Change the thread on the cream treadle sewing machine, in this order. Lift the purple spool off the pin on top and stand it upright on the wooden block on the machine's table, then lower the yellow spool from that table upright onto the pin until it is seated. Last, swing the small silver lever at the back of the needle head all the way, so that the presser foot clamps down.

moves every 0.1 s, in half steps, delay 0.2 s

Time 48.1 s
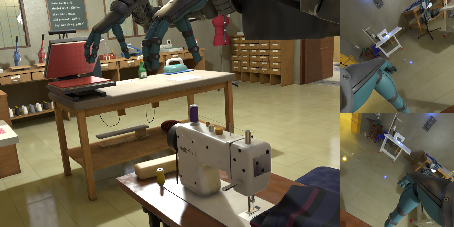C514 R452522517500600501416500446096t515488623i521606624m504606625r487607622e485496618 L499518426500600500583501555096t515512623i521394624m504394625r487393622e593506398

hold
B499500497
B496500489
B493500478
B489500467
B485500458
B481499449
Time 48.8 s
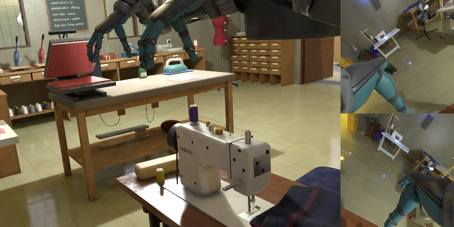C514 R453522527500600501413500451096t515488623i521606624m504606625r487607622e493496626 L495518434500600500587501550096t515512623i521394624m504394625r487393622e588506399

B479498440
B476497433
B474495428
B473493425
B473492422
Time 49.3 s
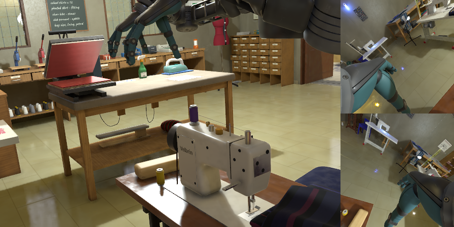C514 R467522567500600501404500472096t515488623i521606624m504606625r487607622e528496654 L486518466500600500596500529096t515512623i521394624m504394625r487393622e568506411

B473490421
B474488421
B475487423
B477487427
B480487433
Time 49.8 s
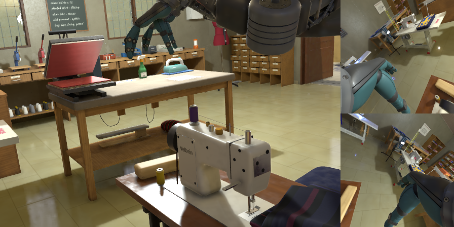C514 R495522615500600501400500501096t515488623i521606624m504606625r487607622e579496681 L484518513500600500600500499096t515512623i521394624m504394625r487393622e546506437

B483487440
B486488447
B489490455
B491492465
B494494476
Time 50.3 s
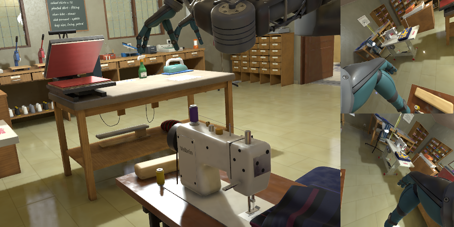C514 R523522647500600501403500523096t515488623i521606624m504606625r487607622e619496692 L490519549500600500597500478096t515512623i521394624m504394625r487393622e534506461

B497496487
hold
hold
hold
hold
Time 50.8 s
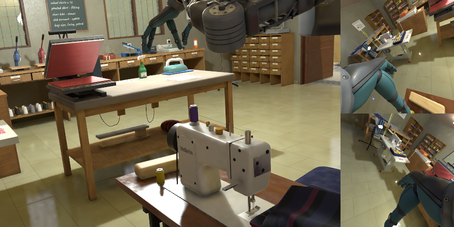C514 R530522653500600501404500528096t515488623i521606624m504606625r487607622e628496694 L492518557499600500596501473096t515512623i521394624m504394625r487393622e532506467

hold
hold
L502508492500498500500t500496501i500504501m500505500r500505500
L502520482500492500500t500489501i500512501m500512500r500512500
L507536464500486500500i500514501m500512500r500512500
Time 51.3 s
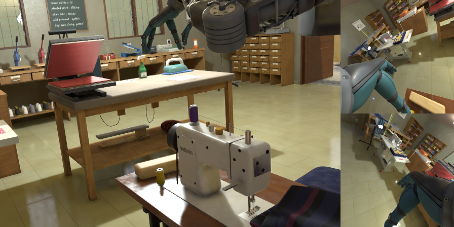C514 R529522653500600501404500528096t515488623i521606624m504606625r487607622e628496694 L492519556499600500596501474096t515511623i521395625m504395625r488394622e532506466

L511550447500480500500t500487500i500512500m500512500r500512500
L518562433500474500500t500488500i500511500m500512500r500512500
L524568424500472500500t500488500i500510500m500512500r500512500
L532568421499470498500t500489500i500506500m500503500r500507500
L537566421499470498500t500496500i500503500m500504500r500504500
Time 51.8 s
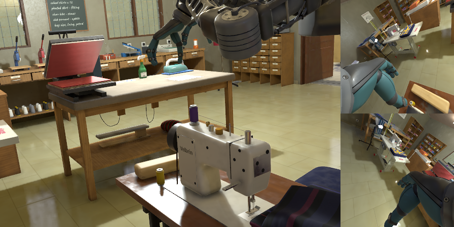C514 R530522653500600501404500528096t515488623i521606624m504606625r487607622e628496694 L496533542499600500600501493062t515492624i521416626m504415625r488415622e541511454

L541562420500470500500t500489499i500506499m500504499r500501500
L546558420500470500500t501477496i500514498m500509499
L545552430499474498500t500502500i500499500m500501500e547482448
L542544444499478498500e536480460
L528532462499484498500
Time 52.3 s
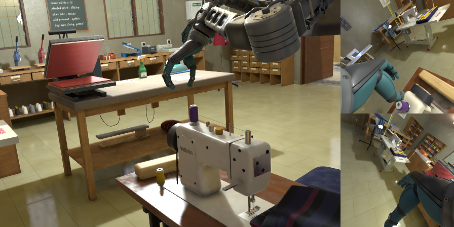C514 R530522653500600501404500528096t515488623i521606624m504606625r487607622e628496694 L507550520500600500598500521033t516473623i521427624m504422625r488418622e555510437

L517522479499490498500
L507510493
L502504499500498500500
hold
hold
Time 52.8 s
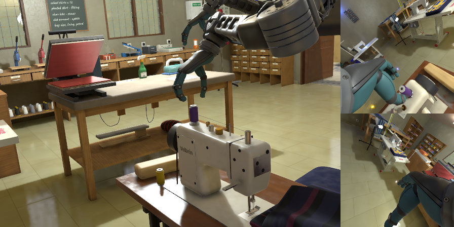C514 R530522653500600501404500528096t515488623i521606624m504606625r487607622e628496694 L511555515500600500596500529053t515487624i521419625m504419625r488418622e559508433

L500510500t500495500i500505500m500505500r500505500
L501522497
L502538499t500495500i500505500m500505500r500505500
L502546499t500496500i500505500m500505500r500505500
L502540499t500496500i500505500m500505500r500505500
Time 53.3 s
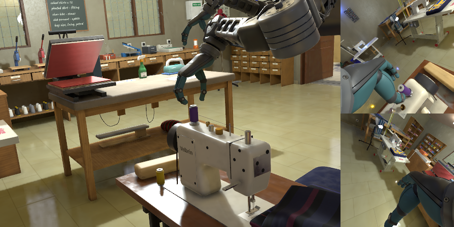C514 R530522653500600501404500528096t515488623i521606624m504606625r487607622e628496694 L511559515500600500596500529044t515483624i521423625m504424625r488423622e560509433

L501528497t500496500i500505500m500505500r500505500
L500514500t500496500i500505500m500505500r500505500
Lt500496500i500505500m500505500r500505500
Lt500496500i500505500m500505500r500505500
Lt500496500i500505500m500505500r500505500
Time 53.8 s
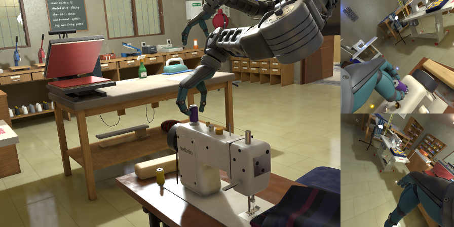C514 R530522653500600501404500528096t515488623i521606624m504606625r487607622e628496694 L511566515500600500596500529031t515478624i521431625m504432625r488430622e561512433

Lt500496500i500505500m500505500r500505500
Lt500496500i500505500m500505500r500505500
Lt499495500i500505500m500505500r500505500
Lt499499500i500501500m500501500r500506500
Lt500491498i500504499m500502499
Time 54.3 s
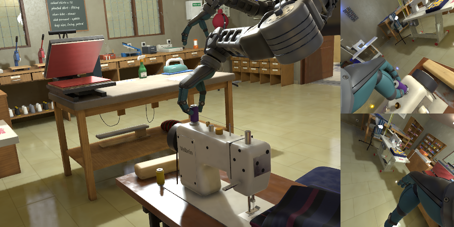C514 R530522653500600501404500528096t515488623i521606624m504606625r487607622e628496694 L511566515500600500596500529021t515474625i521437626m504438626r488438622e561511433

Lt501484495i500508497m500504498
Lt502479493i499511496m500506497
Li499511496
Lt501481494i499513496m501509497r500502500
L500490500t501485496i500512496m501508497
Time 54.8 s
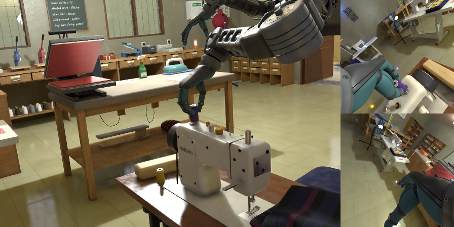C514 R530522653500600501404500528096t515488623i521606624m504606625r487607622e628496694 L511566515500600500596500529018t516470624i521438626m504437626r488442622e561511433

L500476500t500488497i500510497
L500458500m500507497
L498444501t501486496
L487436506500498500500m500506498
L474442515500494500500
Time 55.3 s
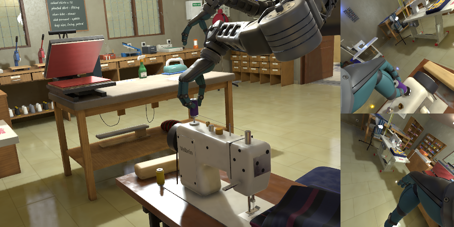C514 R530522653500600501404500528096t515488623i521606624m504606625r487607622e628496694 L511558515500600500596500529018t516472624i522439625m504438625r488444622e560509433

L454478535500492500500e459524546
L435518554500490500500e450542569
L433544566500490500500e453550581
L440554568500490500500t501485496m501507497e459548584
L449558572498490501500t501483495i499510497e465544585
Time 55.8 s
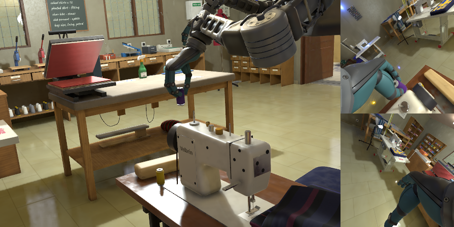C514 R530522653500600501404500528096t515488623i521606624m504606625r487607622e628496694 L498555525500600500593499536018t516471624i522439625m503438626r488444622e549517447

L456560575499488503500t501481494i499512496m501508497e470540589
L465564578501488502500t501480494
L475570574501490502500
L483578566501490502500
L492588553501490502500
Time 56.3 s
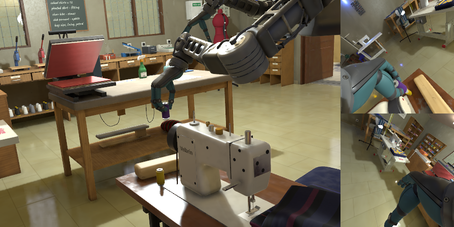C514 R530522653500600501404500528096t515488623i521606624m504606625r487607622e628496694 L487572545500600500589500546018t516471624i522439625m504438626r488444622e542527471

L497596540500490500500e508530557
L500600526500490500500e512526547
L500590514501490502500e515524538
L501576509501492502500e515522531
L502554503500494500500e511516521
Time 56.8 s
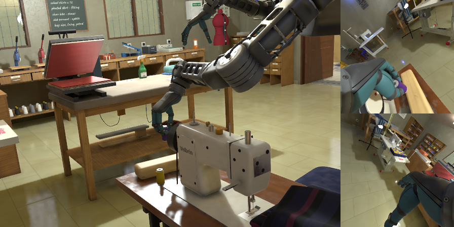C514 R530522653500600501404500528096t515488623i521606624m504606625r487607622e628496694 L486597555500600500584500554018t516471624i522439625m504438626r488444622e545535486

L501532502e506508513
L500514500501498502500
hold
hold
L500500500
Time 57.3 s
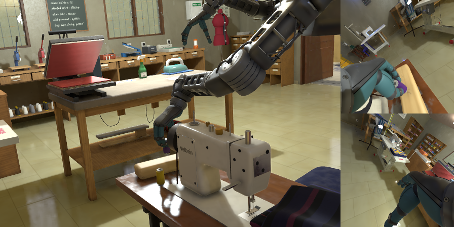C514 R530522653500600501404500528096t515488623i521606624m504606625r487607622e628496694 L486605556500600500582500557018t516471624i522439625m504438626r488444622e546538489

L500502500
L498510501
L499518503497500499500
L501520504
L499520503497500499500
L499518498t502481494i498512496m500509496
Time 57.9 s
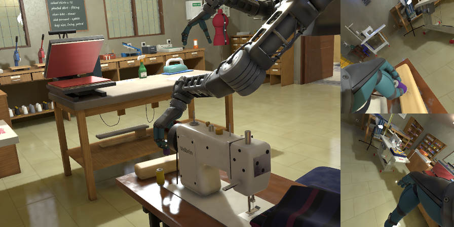C514 R530522653500600501404500528096t515488623i521606624m504606625r487607622e628496694 L486608556500600499582501557018t516471624i522439625m504438626r488444622e547538491

L500512500
L498506501
L500506500
hold
hold
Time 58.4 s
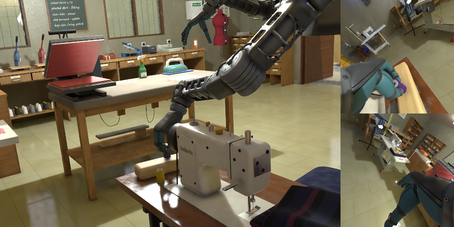C514 R529522653500600501404500528096t515488623i521606624m504606625r487607622e628496694 L486610556500600498582501557017t516471624i521439625m503438625r488444622e547539493

hold
Lt501488497i500507498m501505498
Lt500498500i500501500m500501500
Lt500502500i500498500m500498500r500498500
Lt500504500i500496500m500496500r500496500
Lt500507500i500491500m500491500r500488500
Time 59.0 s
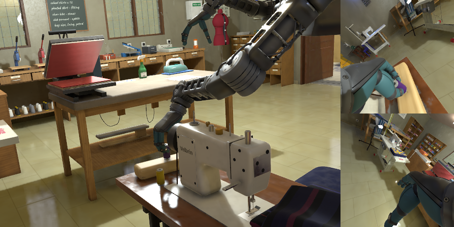C514 R529522653500600501404500528096t515488623i521606624m504606625r487607622e628496694 L486611556500600498582501557020t515473625i521437626m503437625r488444622e547539493

Lt500507500i500490500m500490500
Lt500503500i500494500m501494500r500490500
Lm501499500r500493500
Lt500499500i500501500r500496500
hold
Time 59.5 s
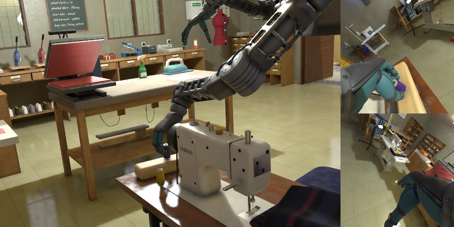C514 R530522653500600501404500528096t515488623i521606624m504606625r487607622e628496694 L486611556500600498582501557036t515479624i521428626m504428625r488430622e547539493

hold
L500488500t500509500i500491500m500491500r500490500
L500476500i500490500m500490500
L498458501
L496442501496498498500
L479432497492494491500
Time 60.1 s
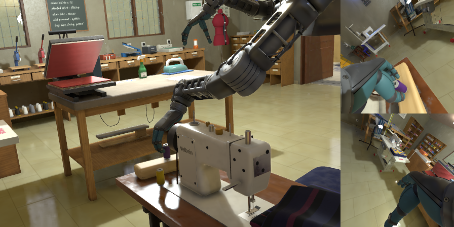C514 R530522653500600501404500528096t515488623i521606624m504606625r487607622e628496694 L486608556500600498582501557050t515486624i521420626m504420625r488420622e547538491

L457438490487490484500e467464529
L441476469485488484500e468464535
L439514444482488483500
L463522419482488483500
L492508407483488485500
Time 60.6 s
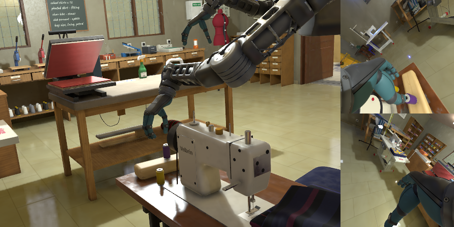C514 R529522653500600501404500528096t515488623i521606624m504606625r487607622e628496694 L477596551511599489577498563053t515487624i521419626m504419625r488419622e540531498

L517510405483488485500
L532526417482488483500
L528548448483490485500
L515562476486492490500
L507552493488494493500
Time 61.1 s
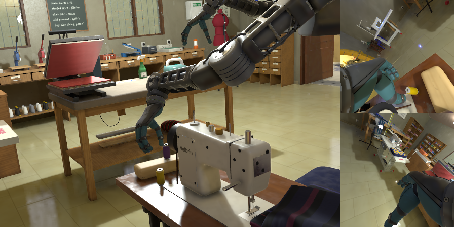C514 R530522653500600501404500528096t515488623i521606624m504606625r487607622e628496694 L478601528528593475569498572053t515487624i521419626m504419625r488419622e541532492

L503534498492496496500
L500516500
hold
hold
hold
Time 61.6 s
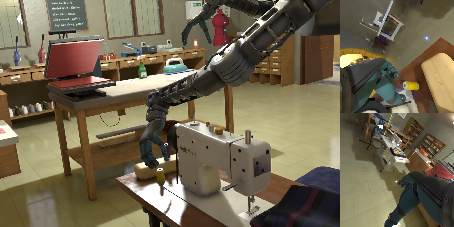C514 R530522653500600501404500528096t515488623i521606624m504606625r487607622e628496694 L480611526534589470566500575053t515487624i521419626m504419625r488419622e542533500

L497510499t500494500i500505500m500505500r500505500
L497522499
L497536502i500505500m500505500r500505500
L497544502t500496500i500506500m500505500r500505500
L498538501t500496500i500506500m500505500r500505500
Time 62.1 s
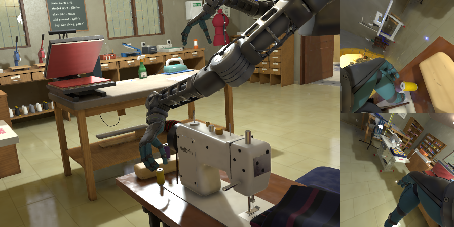C514 R530522653500600501404500528096t515488623i521606624m504606625r487607622e628496694 L480616526534589470566500575044t515482624i521423626m504423625r488423622e543533504

L500526500i500506500m500505500r500505500
L499514498t499496500i500506500m500505500r500505500
Lt499496500i500506500m500505500r500505500
Lt500496500i500506500m500505500r500505500
Lt500495500i500506500m500505500r500505500
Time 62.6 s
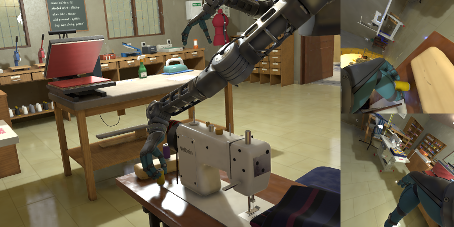C514 R530522653500600501404500528096t515488623i521606624m504606625r487607622e628496694 L479622526534589470566500575030t515477624i521433626m504431625r488431622e544533511

Lt500495500i500506500m500505500r500505500
Lt500498500m500505500r500505500
Lt500500499i500501499m500505500r500505500
Lt500497499i500504499m500501499r500507500
Lt501488498i500507498m500501499
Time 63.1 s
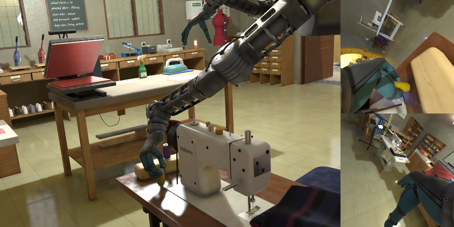C514 R530522653500600501404500528096t515488623i521606624m504606625r487607622e628496694 L479622526534589470566500575022t515475625i521438626m504438626r488439622e544533511

Lt502480495i500511497m500502498
Lt502476493i499513496m500505498
Lt503478493i499514495
Lm500507498r500501500
L500492500t503480494i499515495
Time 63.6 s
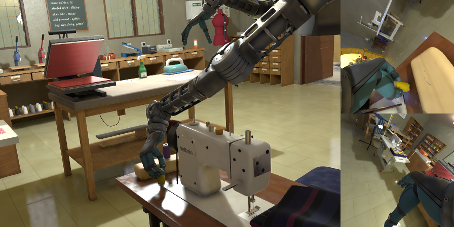C514 R530522653500600501404500528096t515488623i521606624m504606625r487607622e628496694 L479622526534589470566500575019t514472624i521438626m504437625r488444622e544533511

L498478501
L486460500501508502500
L469444501504518502500e480486444
L458430501504524502500e476476442
L452418500504528502500
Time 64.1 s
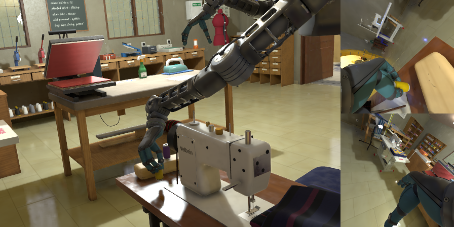C514 R530522653500600501404500528096t515488623i521606624m504606625r487607622e628496694 L476614526531590469571500570019t514472624i521438626m504438625r488445622e542532503

L465408497504530502500
L480402494504532502500
L502402492502532503500
L521402491502532503500e497468411
L538408489501532502500
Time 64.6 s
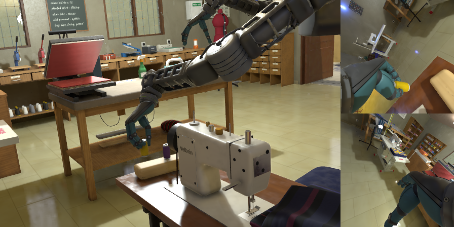C514 R529522653500600501404500528096t515488623i521606624m504606625r487607622e628496694 L468589525519592465588500547019t514472624i521438626m504438625r488445622e537525483

L551412486501532502500
L563420487500530500500
L571426487500530500500
L577434486497532499500
L583438484496532501500e523466432
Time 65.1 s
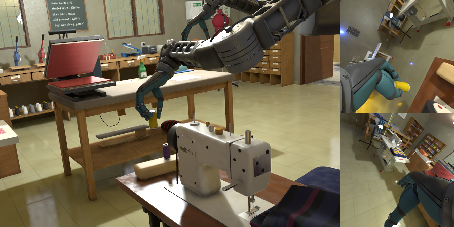C514 R530522653500600501404500528096t515488623i521606624m504606625r487607622e628496694 L482566521505592462598503519019t514472624i521438626m504438625r488445622e541517460

L586444485496530501500e523464440
L587450486496530498500
L581464488496526498500
L569478488494522499500
L549494491497516499500
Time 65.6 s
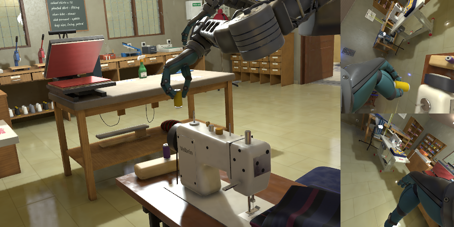C514 R530522653500600501404500528096t515488623i521606624m504606625r487607622e628496694 L504552517493591458600503491019t514472624i521438626m504438625r488445622e548509444

L530504495499510498500
L513506498499504498500
hold
hold
hold
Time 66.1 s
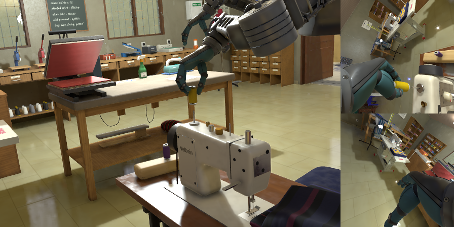C514 R530522653500600501404500528096t515488623i521606624m504606625r487607622e628496694 L512551515490590457598503482019t514472624i521438626m504438625r488445622e550508440

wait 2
L500508500
L500516500503500501500
L500518500
L500516500
L501514502
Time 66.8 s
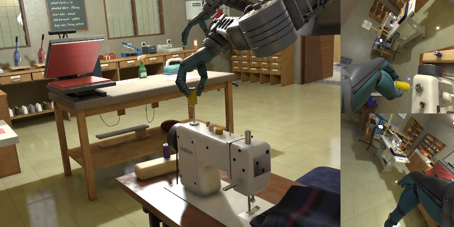C514 R530522653500600501404500528096t515488623i521606624m504606625r487607622e628496694 L512553515490590458598503482019t514472624i521438626m504438625r488445622e551509440

L501512502
L500512500
L500510500
L500506500
hold
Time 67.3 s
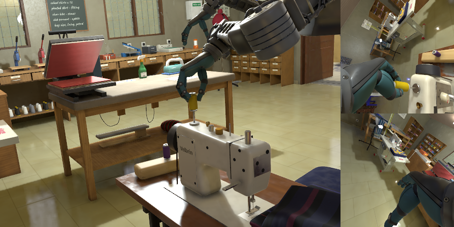C514 R530522653500600501404500528096t515488623i521606624m504606625r487607622e628496694 L512557516489590458598503482019t514472624i521438626m504438625r488445622e552510440

hold
hold
L500506500
L500514500
L500524500
L500530500
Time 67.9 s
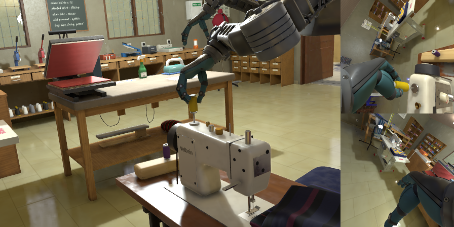C514 R530522653500600501404500528096t515488623i521606624m504606625r487607622e628496694 L512559516490590458598503482019t514472624i521438626m504438625r488445622e552510440

L502528499
L500524500
L500518500
L500512500
hold
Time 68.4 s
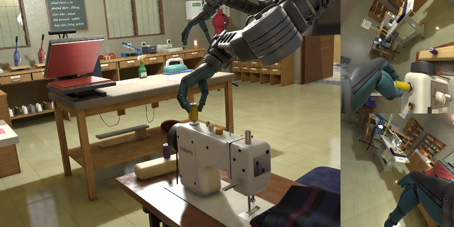C514 R530522653500600501404500528096t515488623i521606624m504606625r487607622e628496694 L512566515490590458598503482019t514472624i521438626m504438625r488445622e553513441

hold
Lt502485496i500511496m501505497
Lt501495499i500504499m500502499
Lt500501500i500499500m500499500r500499500
Lt500503500i499497500m500497500r500496500
Lt500504500i500495500m500495500r500494500
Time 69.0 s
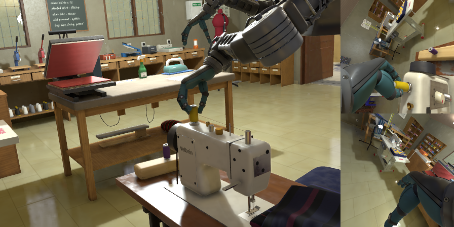C514 R530522653500600501404500528096t515488623i521606624m504606625r487607622e628496694 L512566515489590458598503482020t514473624i521438626m504438625r488445622e553513441

Lt501507500i500489499m500490500r500486500
Lt501504500i500492499m500493500r500487500
Lt501501500i500496500m500496500r500490500
hold
Li500501500m500501500
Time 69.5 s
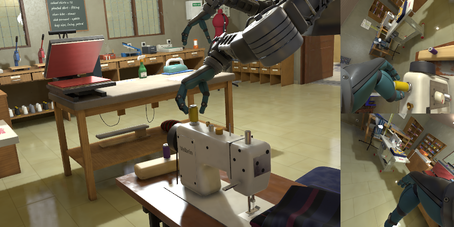C514 R530522653500600501404500528096t515488623i521606624m504606625r487607622e628496694 L512566515489590458598503482036t515479624i521428625m504428625r488431622e553513441

Lt500499500
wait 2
L502490506t500505500i500495500m500495500r500495500e492494503
L502476511502500499500
L502458513502502496500
L497446507502504492500
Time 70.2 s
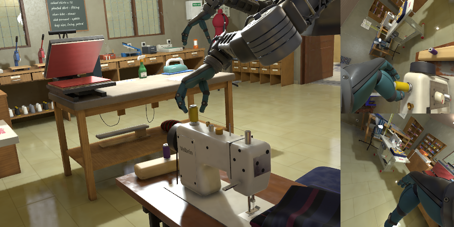C514 R530522653500600501404500528096t515488623i521606624m504606625r487607622e628496694 L512564517490590459598503482041t515481624i521425625m504425625r488424622e552512441

L481448472503508483500
L468458433505512475500
L472480403507514471500
L486500395511514469500
L501516392512514468500
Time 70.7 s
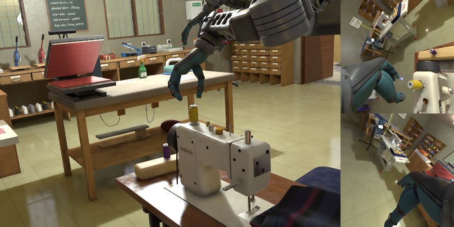C514 R529522653500600501404500528096t515488623i521606624m504606625r487607622e628496694 L508553505502593463596487474044t515483624i521424625m504424625r488423622e559499430

L511524392514514470500
L518528397514514470500
L525534400515516471500
L530540404515516471500
L536544405515514471500
